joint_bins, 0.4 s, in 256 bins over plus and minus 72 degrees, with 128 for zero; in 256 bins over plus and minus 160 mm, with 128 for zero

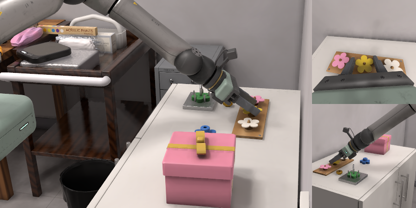R joints -65 70 -42 82 -25 -6 -105, 674 422 37, 76 18 -62, 23 -97 0, 55. Torso joints 531. Camera 778 -790 578, -28 87 -40, 96 28 -5

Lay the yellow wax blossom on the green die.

128 114 132 137 118 123 122 124 128
